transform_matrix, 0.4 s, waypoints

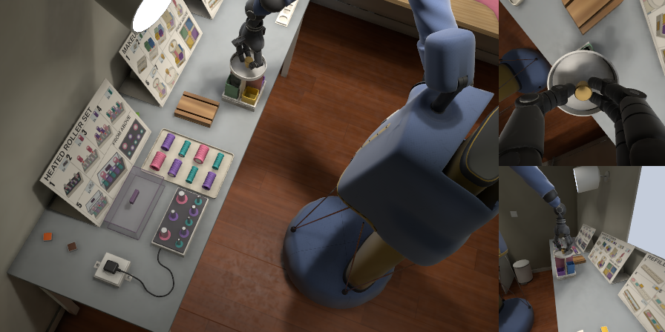R 701 -5 219, 0 0 -100, 95 -33 0, 22, tips 0 -23 176, 15 20 177, -15 23 178. Base. Camera 78 1014 1680, 21 -41 -89, -78 -62 10
matrix: 0.327 0.945 -0.001 0.701 0.945 -0.327 0.000 -0.005 -0.001 -0.001 -1.000 0.219; gripper: 0.022; thumb: 0.000 -0.023 0.176; index: 0.015 0.020 0.177; middle: -0.015 0.023 0.178
base: 0.000 0.000 0.000

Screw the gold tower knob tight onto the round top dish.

matrix: 0.610 0.793 -0.003 0.701 0.793 -0.610 0.001 -0.005 -0.001 -0.003 -1.000 0.218; gripper: 0.006; thumb: 0.000 -0.008 0.171; index: 0.015 0.012 0.175; middle: -0.015 0.009 0.173
